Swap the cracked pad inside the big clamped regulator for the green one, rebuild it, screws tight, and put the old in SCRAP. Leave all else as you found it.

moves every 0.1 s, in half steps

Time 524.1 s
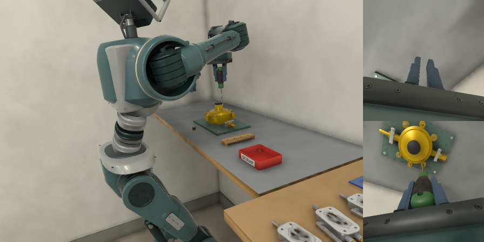C517 R544542554500600501423500563032e550494479 L511561615500600500572500570014e436509606

R501506502502616499500
R501506502502618499500
R501506502502616499500
R501506502500616497500
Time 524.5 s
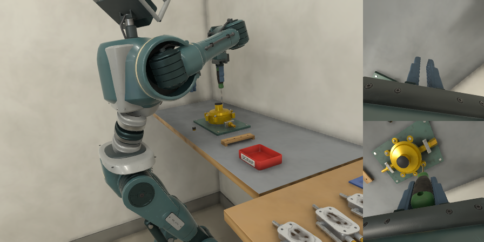C517 R544542554501600500497500600032e549492479 L511561615500600500572500570014e436509606

R501506502500616497500
R501504502500610497500
R501498502502570499500
R501492502502518499500
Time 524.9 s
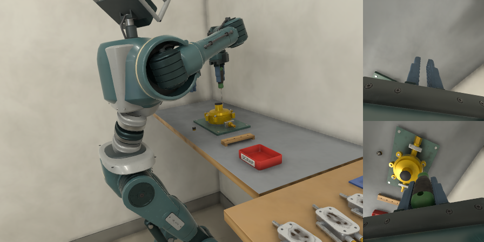C517 R544542554501600499555500584032e548491479 L511561615500600500572500570014e436510606

R501490502500458500500
R500494500500412500500
R500500500500390500500
R500500500500386500500
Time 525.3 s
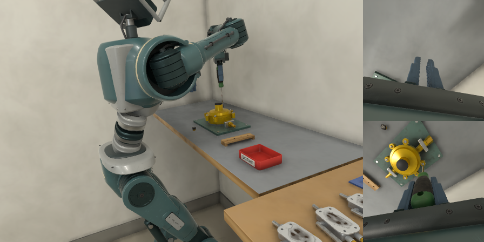C517 R545541554502600500494500600032e549491479 L511561615500600500572500570014e436509606

R500500500498386501500
R500500500498386501500
R500500500501384502500
R500498500501384502500
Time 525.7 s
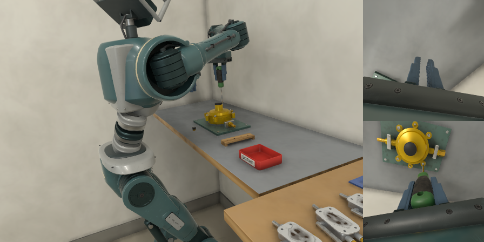C517 R544541554500600501420499561032e550493479 L511561615500600500572500570014e436509606

R500500500500386500500
R498500501500386500500
R497500500498386501500
R499500498498386501500
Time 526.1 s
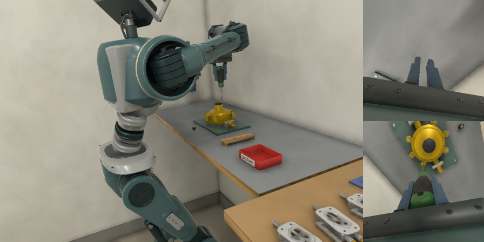C517 R544541554499600501402499480032e550495479 L511561615500600500572500570014e436509606

R500500500500386500500
R500500500500386500500
R500500500498386501500
R500500500498384501500
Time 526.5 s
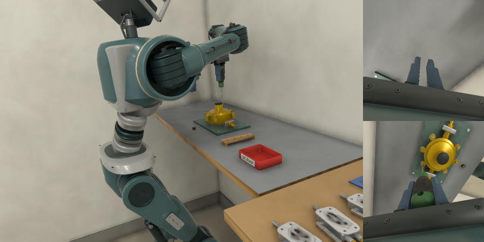C517 R544541554499600500451499413032e550496480 L511561615500600500572500570014e436509606

R500498500500384503500
R500498500501386502500
R500500500500386500500
R500500497500386500500
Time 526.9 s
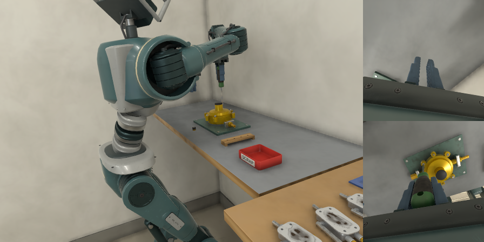C517 R544541554499600499534499406032e549497480 L511561615500600500572500570014e436509606

R499500498498386501500
R500500500498394501500
R500508500500432500500
R500514500500474500500
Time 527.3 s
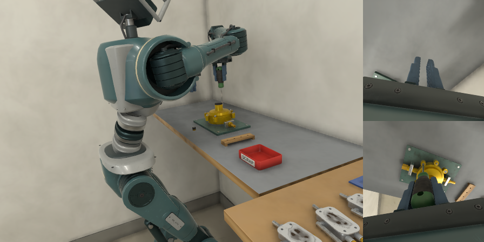C517 R544542554500600498582499443032e549498480 L511561615500600500572500570014e436509606

hold
R500506500
hold
hold
R500506500500548500500
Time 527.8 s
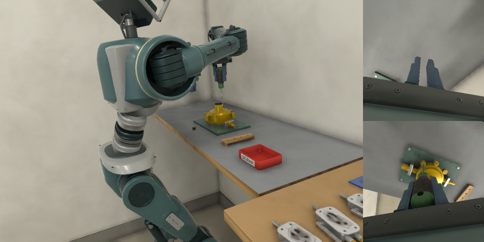C517 R544542554500600498580499440032e549498480 L511561615500600500572500570014e436509606

R500506500500596500500
R500506500500614500500
R500506500500616500500
R500506500500618500500
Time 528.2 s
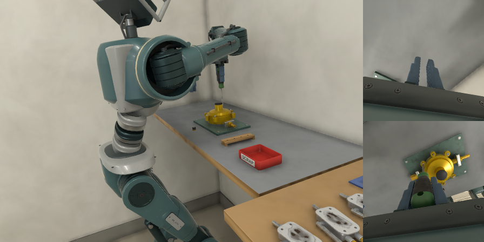C517 R544542554499600499510499401032e550498480 L511561615500600500572500570014e436510606

R500506500500618500500
R500506500500616500500
R498506501500616500500
R498506501500618500500
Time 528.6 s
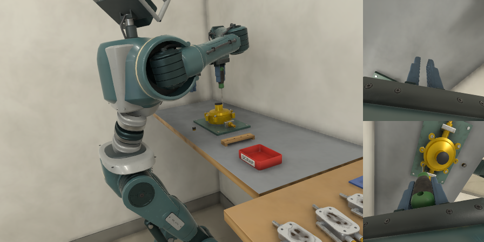C517 R544542554499600500431499428032e550497479 L511561615500600500572500570014e436509606

R498506501500616500500
R501506502500616500500
R501506502502618499500
R500506503502618499500
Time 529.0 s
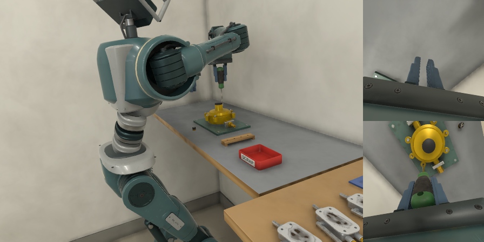C517 R544542554500600501400500504032e550495479 L511561615500600500572500570014e436509606

R500506503502618499500
R501506502502616499500
R501506502502616499500
R501506502502616499500
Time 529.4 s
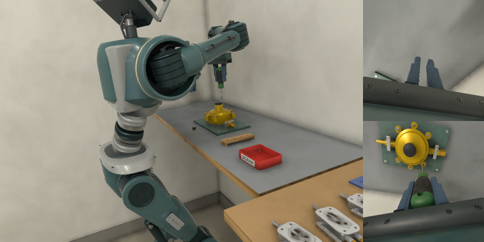C517 R544542554500600501438500578032e550494479 L511561615500600500572500570014e436509606

R501506502502618499500
R501506502500616497500
R501506502500618497500
R501506502500618497500
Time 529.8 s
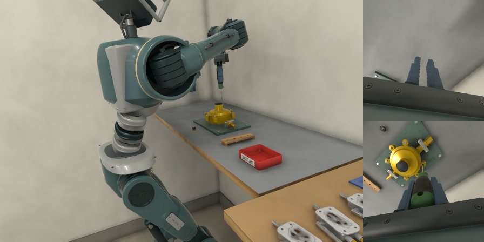C517 R544542554501600500518500598032e549492479 L511561615500600500572500570014e436509606

R501504502502610499500
R501498502502570499500
R501492502502518499500
R501490502502458499500
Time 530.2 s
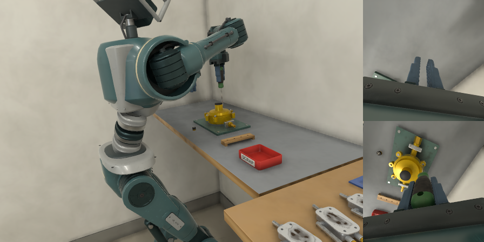C517 R544542554501600500551500586032e548491479 L511561615500600500572500570014e436510606

R500494500500410500500
R500498500498390501500
R500500500500388500500
R500500500500386500500
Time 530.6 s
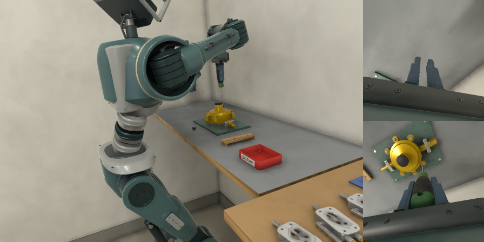C517 R544541554502600501473500596032e549492479 L511561615500600500572500570014e436509606

R500500500500384500500
R498500501500386503500
R500500500498386501500
R500500500500386500500
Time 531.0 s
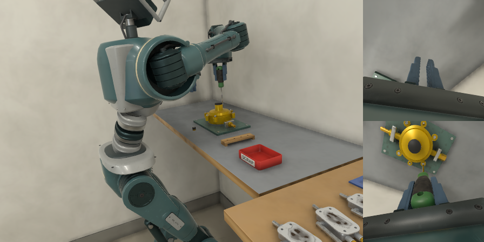C517 R544541554500600501410500543032e550494479 L511561615500600500572500570014e436509606

R497500500500386500500
R499500498498386501500
R500500500498386501500
R500500500501386502500
